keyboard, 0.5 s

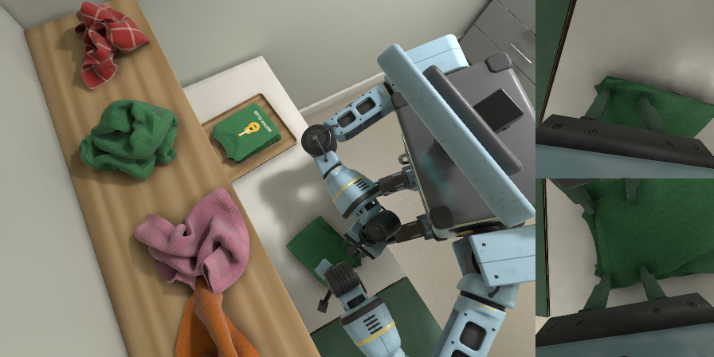R 284 1014 121, -17 97 -19, -74 1 67, 51. L 201 1015 35, 5 100 6, -74 0 67, 51. Base. Camera 1044, 0 94 35, 100 0 0

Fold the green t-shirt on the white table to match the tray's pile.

R> f3 L> f3
